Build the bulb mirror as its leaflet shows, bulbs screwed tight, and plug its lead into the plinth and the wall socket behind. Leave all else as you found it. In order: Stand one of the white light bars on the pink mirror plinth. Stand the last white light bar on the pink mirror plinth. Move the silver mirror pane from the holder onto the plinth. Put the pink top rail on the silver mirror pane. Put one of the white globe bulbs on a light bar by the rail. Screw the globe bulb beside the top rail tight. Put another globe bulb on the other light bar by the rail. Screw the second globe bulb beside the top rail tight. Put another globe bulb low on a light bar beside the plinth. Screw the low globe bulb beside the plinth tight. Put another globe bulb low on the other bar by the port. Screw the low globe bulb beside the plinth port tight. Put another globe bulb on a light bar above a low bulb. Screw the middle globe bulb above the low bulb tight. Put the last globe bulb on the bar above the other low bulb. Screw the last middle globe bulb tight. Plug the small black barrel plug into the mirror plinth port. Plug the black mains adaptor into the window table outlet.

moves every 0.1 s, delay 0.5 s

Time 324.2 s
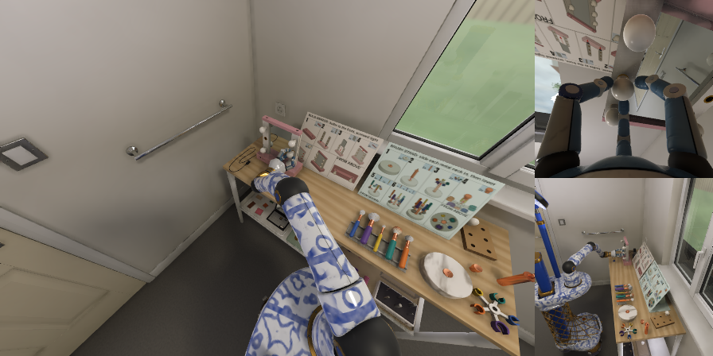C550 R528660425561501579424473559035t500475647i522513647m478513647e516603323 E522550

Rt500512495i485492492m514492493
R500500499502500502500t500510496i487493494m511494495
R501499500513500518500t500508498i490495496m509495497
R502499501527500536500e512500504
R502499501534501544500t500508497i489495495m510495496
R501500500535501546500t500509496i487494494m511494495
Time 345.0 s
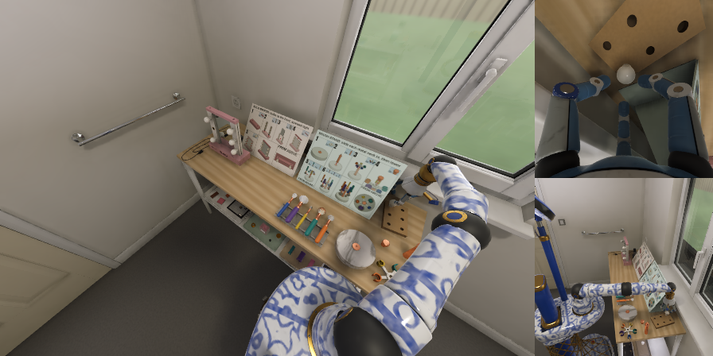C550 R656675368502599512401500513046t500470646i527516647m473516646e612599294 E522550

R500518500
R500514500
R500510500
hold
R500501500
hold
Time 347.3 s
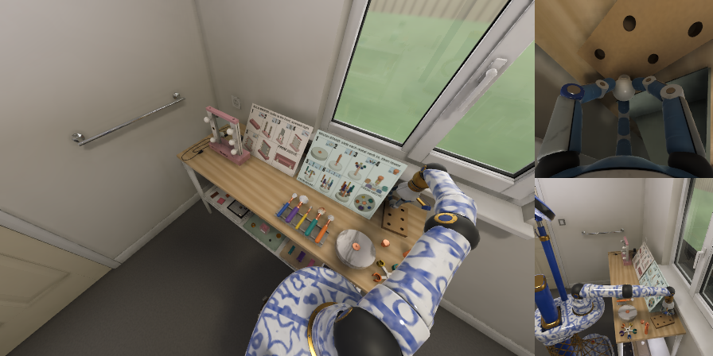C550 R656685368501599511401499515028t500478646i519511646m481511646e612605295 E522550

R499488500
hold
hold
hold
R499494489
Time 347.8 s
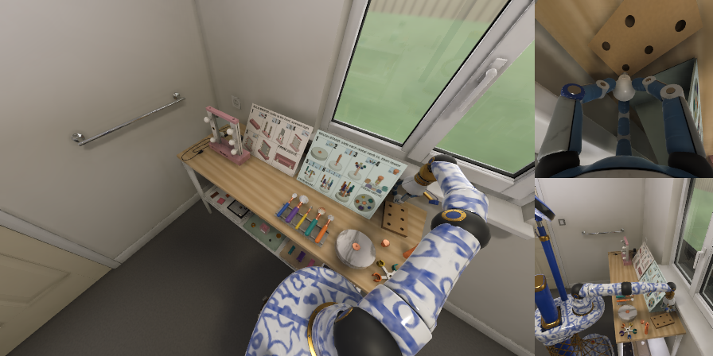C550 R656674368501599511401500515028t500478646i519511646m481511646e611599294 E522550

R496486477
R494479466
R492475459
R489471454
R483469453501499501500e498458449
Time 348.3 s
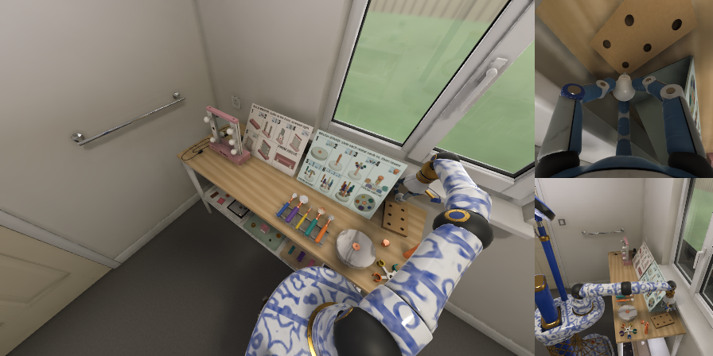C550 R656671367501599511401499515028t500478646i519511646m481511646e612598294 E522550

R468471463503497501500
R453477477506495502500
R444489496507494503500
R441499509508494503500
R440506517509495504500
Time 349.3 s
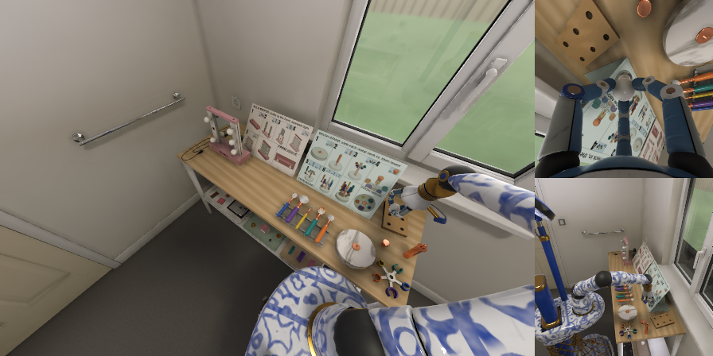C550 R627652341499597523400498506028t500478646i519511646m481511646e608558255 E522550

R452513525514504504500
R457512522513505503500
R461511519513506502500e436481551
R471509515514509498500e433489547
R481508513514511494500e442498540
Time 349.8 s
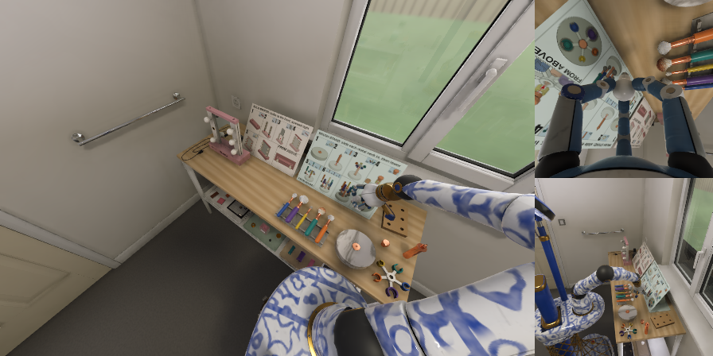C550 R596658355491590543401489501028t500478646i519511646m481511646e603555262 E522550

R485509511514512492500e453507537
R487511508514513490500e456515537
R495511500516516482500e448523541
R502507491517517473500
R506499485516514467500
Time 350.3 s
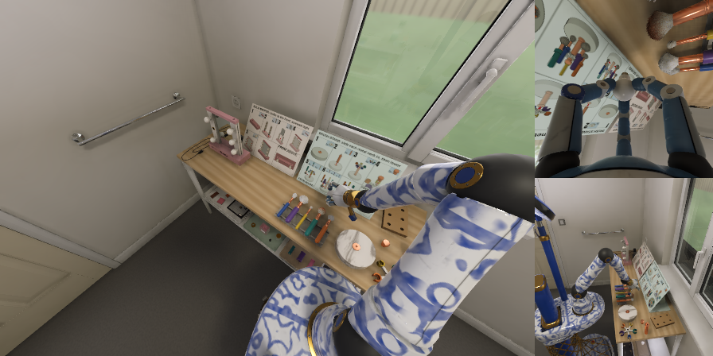C550 R573665367495574567402485510028t500478646i519511646m481511646e577547286 E522550

R507492483515510465500
R503486485513506467500
R498485488512503469500
R494487492511501473500
R494489497509500478500
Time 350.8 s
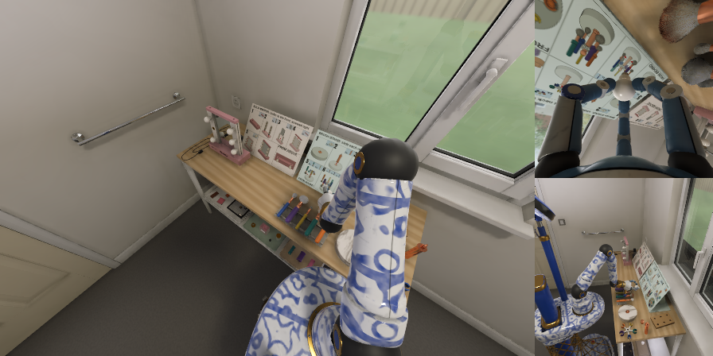C550 R570669369529552581405505531028t500478646i519511646m481511646e551556306 E522550

R497493502507499482500
R499496505506499487500
R499499503504499493500e491515504
hold
hold
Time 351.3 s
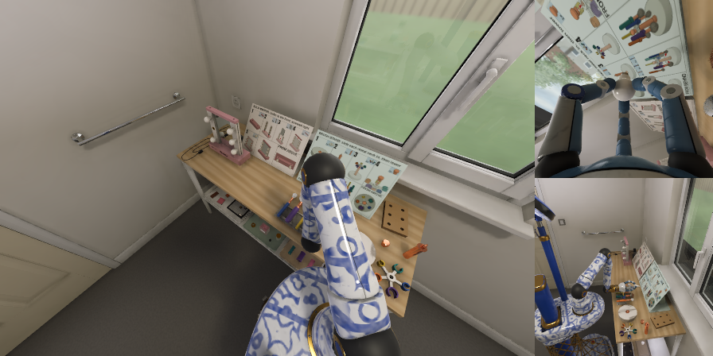C550 R572661361554505584425548545028t500478646i519511646m481511646e531576319 E522550

hold
hold
B500502500
B500505500
Ri489492495 B500508500
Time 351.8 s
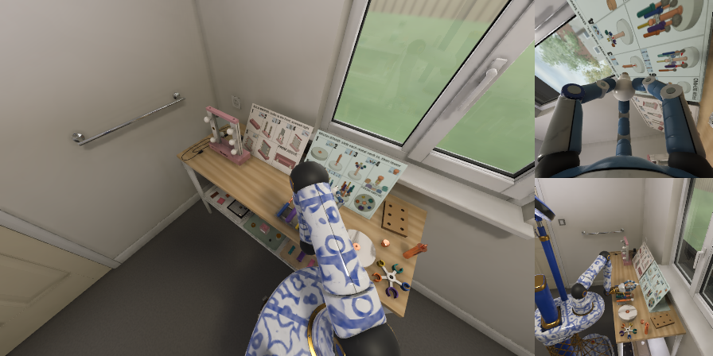C550 R571659363552491585433557547028t500478646i519511646m481511646e525585322 E522550

B499511500
B499515500
B499518500
B499520500
B499523500
Ri487493494 B499526500
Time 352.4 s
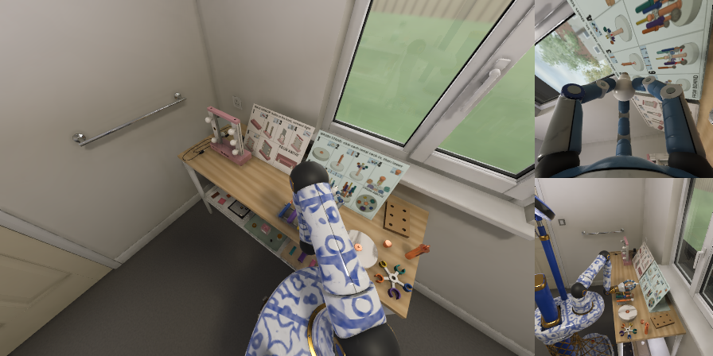C550 R571659363552491585433557547028t500478646i519510646m481511646e525586321 E522550

B499530500
B499532500
B499535500
B499536500
B498539500
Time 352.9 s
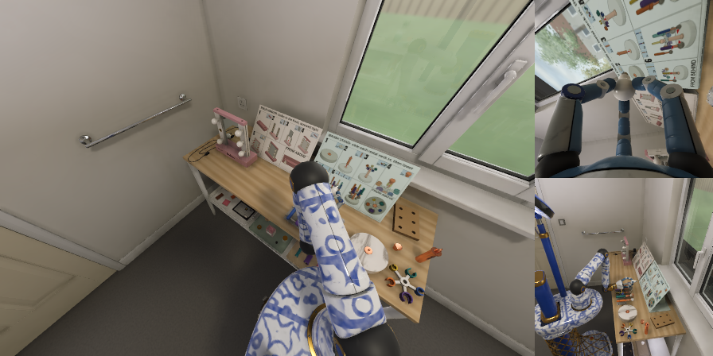C550 R571659363552491585433557547028t500478646i519510646m481511646e526586321 E522550

B498541500
B498542500
B498544500
B498547500
B499547500
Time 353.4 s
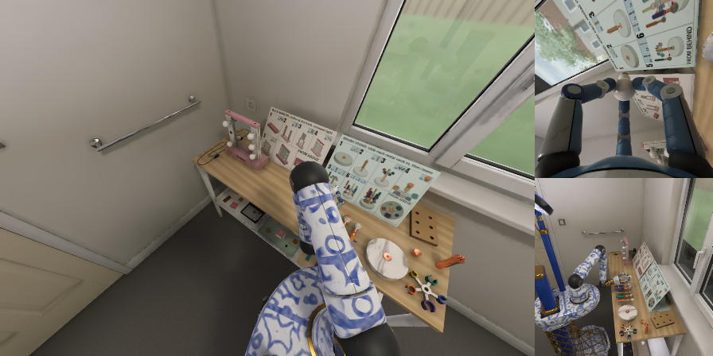C550 R571659363552491585433557547028t500478646i519511646m481511646e527586321 E522550

B499548499
B498550499
B497550500
B498551500
B498551500
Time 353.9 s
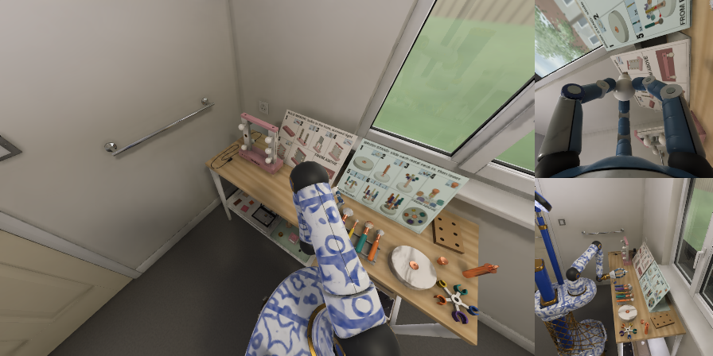C550 R571659363552491585433557547028t500478646i519511646m481511646e527586321 E522550

R500500501 B498553500
B498553500
B498551500
Ri487493494m512491494 B498551500
B498551500
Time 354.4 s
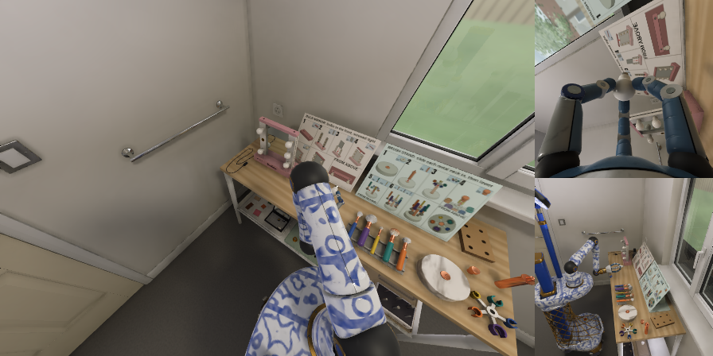C550 R571659363552491585433557547028t500478646i519511646m481511646e527586321 E522550

B498551500
B498549500
B498548500
B498546500
B498545500
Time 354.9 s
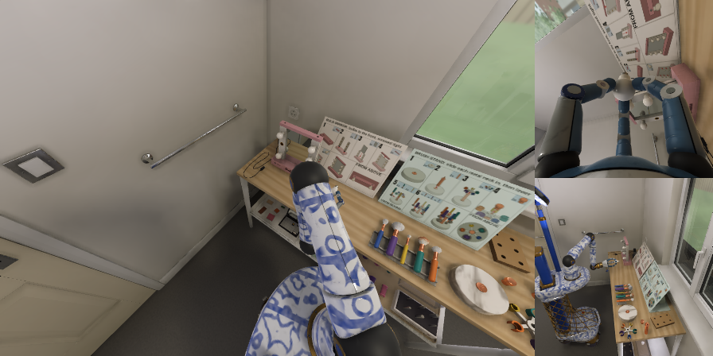C550 R571659363552491585433557547028t500478646i519511646m481511646e524586322 E522550

B498544500
B498541500
B498540500
B499537500
B499535500
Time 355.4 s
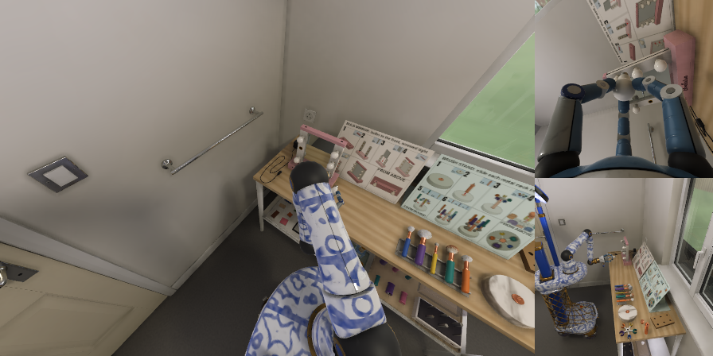C550 R571659363552491585433557547028t500478646i519511646m481511646e527586321 E522550

B499533500
B499530500
B499528500
B499525500
B499522500
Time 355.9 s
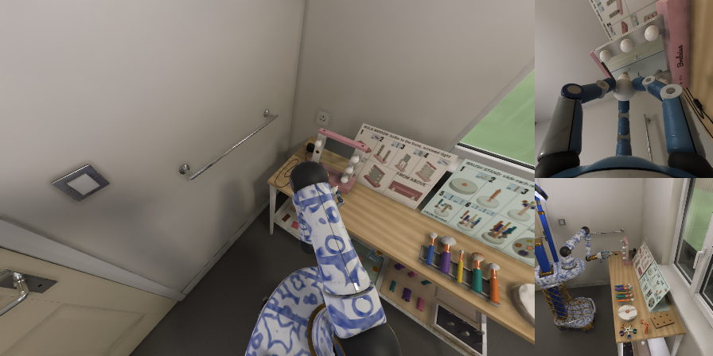C550 R571659363552491585433557547028t500478646i519511646m481511646e526586321 E522550

B499519500
B499517499
B499513500
B500510500
Rm513493494 B500507500
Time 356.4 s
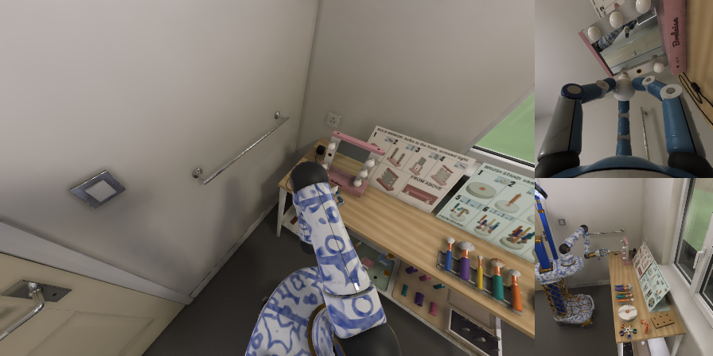C550 R571659363552491585433557547028t500478646i519511646m481511646e525586321 E522550

hold
hold
hold
hold
hold
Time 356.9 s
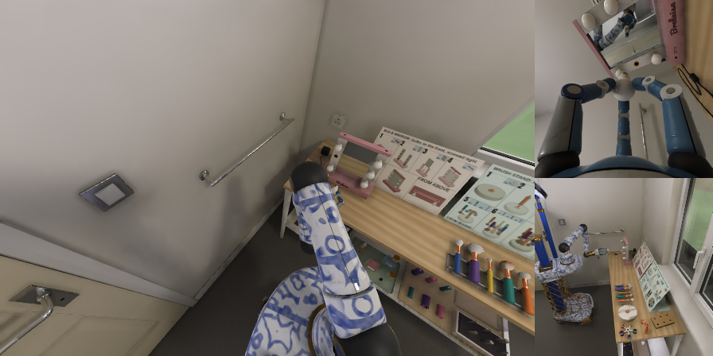C550 R571659363552491585433557547028t500478646i519511646m481511646e525586322 E522550

hold
R502500511
R505500523
R508500533
R509500540
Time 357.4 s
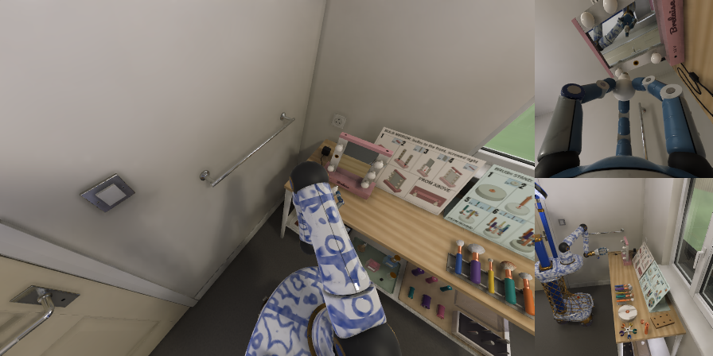C550 R571659363552491585433557547028t500478646i519511646m481511646e525586322 E522550

R510500547
R512499552e513504504
R511500550e512504504
R510500544e510507504
R507500538e509507504
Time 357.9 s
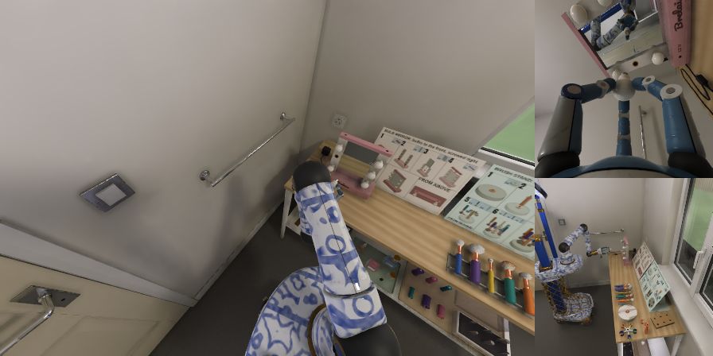C550 R573659374552490585433557548028t500478646i519511646m481511646e526585322 E522550

R507500533
R506500526
R505500520
R503499511
hold
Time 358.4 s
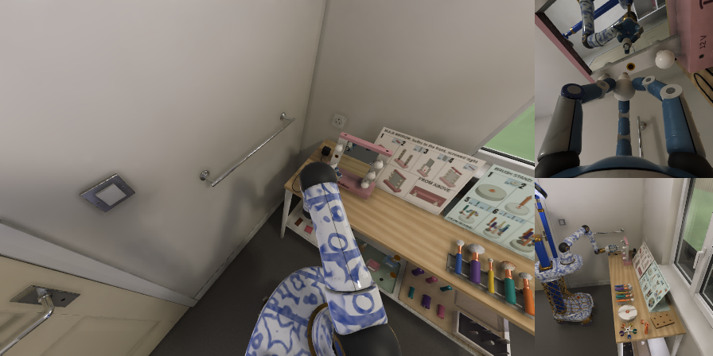C550 R579659401552490585433557548028t500478646i519511646m481511646e531588324 E522550

hold
R500500500
hold
R501501502500501500500
R503502503
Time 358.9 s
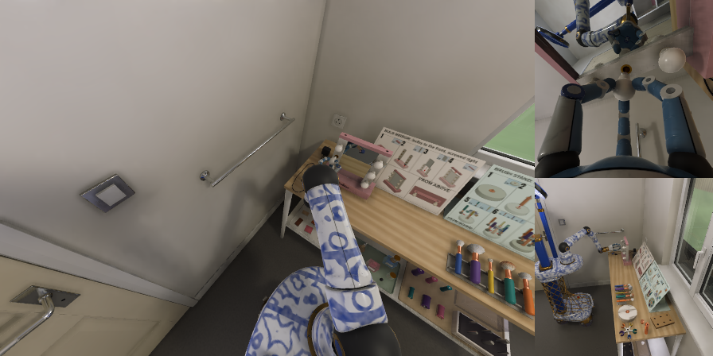C550 R582659411552491585433557548028t500478646i519511646m481511646e534592325 E522550

R504502504499501500500
R504501504
R503500504
R503500504
R503500504
R503500504
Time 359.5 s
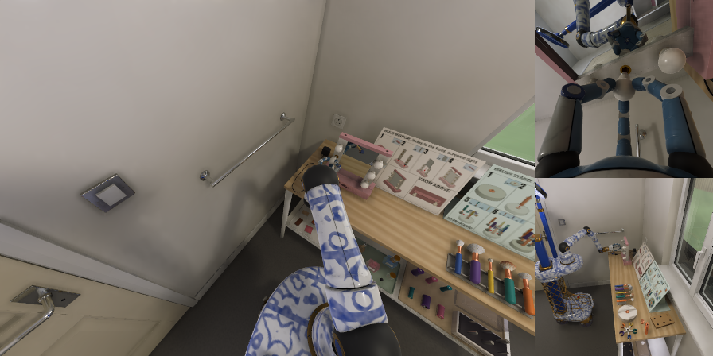C550 R582660412553491585433557548028t500478646i519511646m481511646e534593326 E522550

R503500504
R503500504i487492494m511493495
R500500500
hold
hold
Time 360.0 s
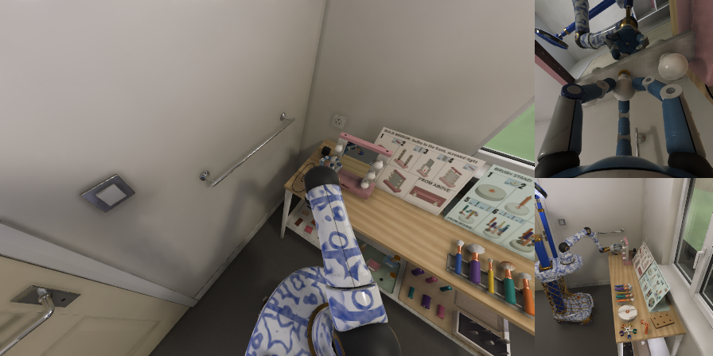C550 R584660415553491584433557548028t500478646i519511646m481511646e535594326 E522550

hold
hold
hold
R500501500515500520500
R499502501530501540500
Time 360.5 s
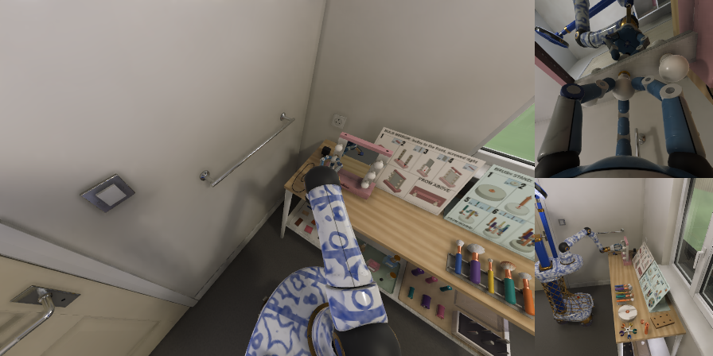C550 R585660415553492584433557548027t500477646i519510646m482510645e536594326 E522550

R500502501535501546500
R500502502536501546500
R500502502536501547500
R499501502535500546500e521502500
R499501502535500546500
R500501502535500546500
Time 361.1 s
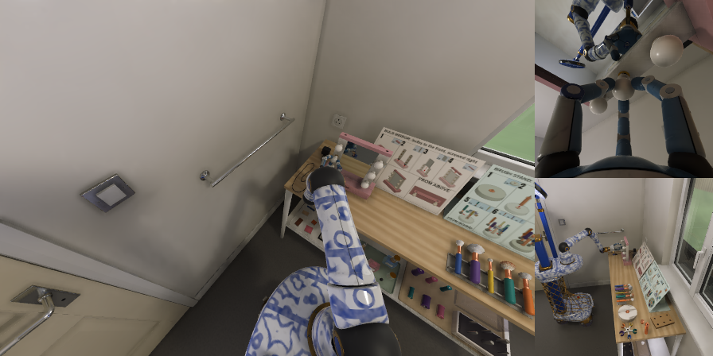C550 R584660415558488581420513559027t500477646i519509646m482510645e539596327 E522550

R500500501535500546500
R500500501535500547500e526496496
R500500501535500547500
R500500502535500546500
R500500501535500546500
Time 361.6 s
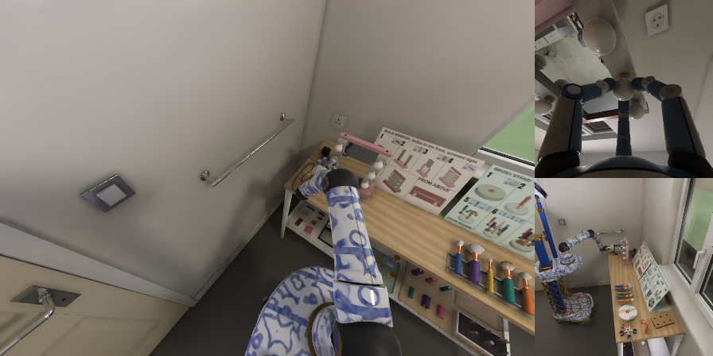C550 R584660416569491571456417533027t500478646i519510646m481511645e550598328 E522550

R501500501535500546500e534498490
R502499501535500546500
R502500500535500546500i487492493m510491495
R501501500536500546500
R501501500536500547500e539517484
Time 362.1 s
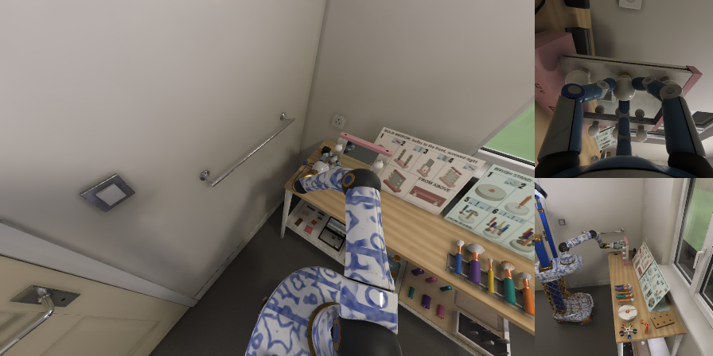C550 R584660416572506569539414467027t500478646i519511646m482511645e563596325 E522550

R502501500536500547500
R502501500536501546500
R501501500536501545500
R501502500534500543500
R501501500522500527500
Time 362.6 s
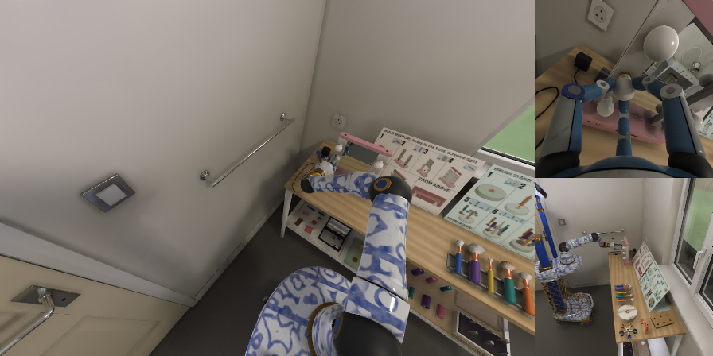C550 R584660416563516576576507436027t500478646i519510646m482511645e581597319 E522550

hold
R500501501502499501500
hold
hold
Rt500508497i490495496m507495497
